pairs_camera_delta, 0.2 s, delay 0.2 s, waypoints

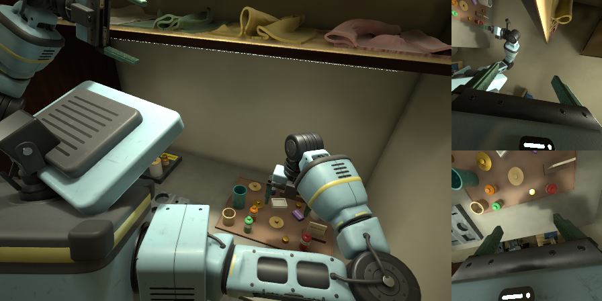R 179 163 700, -6 83 56, 92 26 -28, 105. L -192 -250 504, 91 40 2, 34 -75 -57, 110. Base. Camera 734, 3 -82 -57

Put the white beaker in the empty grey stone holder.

R: position x=+65 y=-2 z=+59 rotation rx=-0.6 ry=+0.5 rz=+0.3 grip=-38 | L: position x=+0 y=+0 z=+0 rotation rx=+0.0 ry=+0.0 rz=+0.0 | base forward=+0 left=-1 turn_left=+0.0
